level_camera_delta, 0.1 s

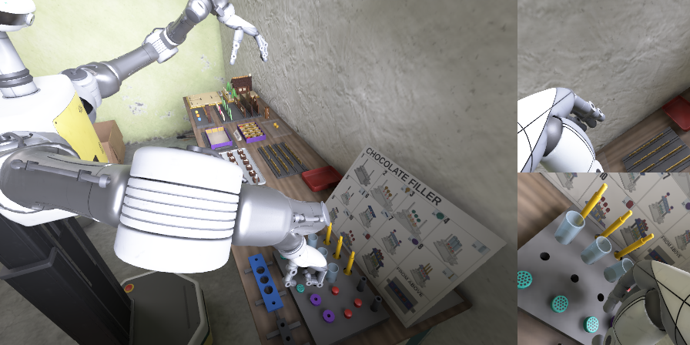R 86 640 360, -19 96 -23, 95 24 22, 18, tips 16 26 122, 17 75 124, 7 47 80, -11 44 71. L -46 225 988, 0 100 0, -94 0 -33, 104, tips 9 10 133, 25 -112 135, 6 -113 135, -11 -113 131. Base. Camera 697, -2 60 80, 100 4 0

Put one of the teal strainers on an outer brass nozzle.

R501503499500500500499t500500500i500499500m500500500r500500500 L500500501500500500500 B500500500
